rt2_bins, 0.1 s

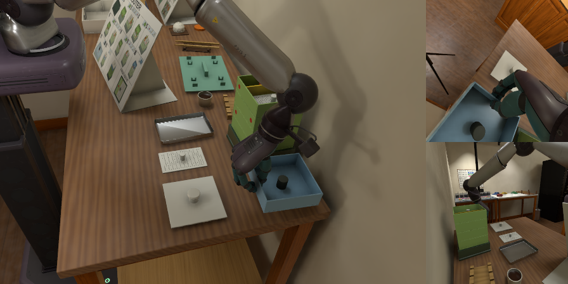R 502 -405 72, 27 0 -96, -96 -1 -27, 0, tips 16 39 124, 23 52 124, 7 52 125, -11 43 56, -22 42 51. Base. Camera 247 -830 625, 24 70 -67, 96 -27 6

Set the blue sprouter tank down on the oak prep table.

0 127 130 124 128 128 128 255 127 128 128 128 128 128 128 128 128 128 128 128 128 128 128 128 128 128
